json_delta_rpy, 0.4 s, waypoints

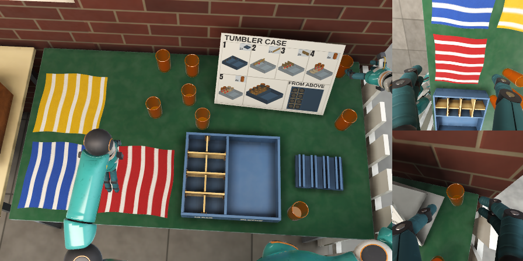R 697 -506 154, 68 2 -73, 1 -100 -2, 79, tips 0 -49 145, 12 48 146, -12 47 146. L 527 402 228, 0 1 -100, 96 -28 0, 126, tips 0 75 145, 12 -74 147, -12 -74 147. Base. Camera 151 222 1461, 33 -7 -94, -23 -97 -1

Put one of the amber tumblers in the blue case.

{"right": {"position": {"x": 60.7, "y": 8.1, "z": -38.0}, "rotation": {"roll": -0.9, "pitch": -0.9, "yaw": 0.1}, "thumb": {"thumb_x": 0.0, "thumb_y": -0.3, "thumb_z": 0.0}, "index": {"index_x": 0.0, "index_y": 0.2, "index_z": -0.3}, "middle": {"middle_x": 0.0, "middle_y": 0.3, "middle_z": 0.0}}, "left": {"position": {"x": -0.2, "y": 0.1, "z": -0.1}}, "base": {"forward": 0.0, "left": 0.2, "turn_left": 0.0}}
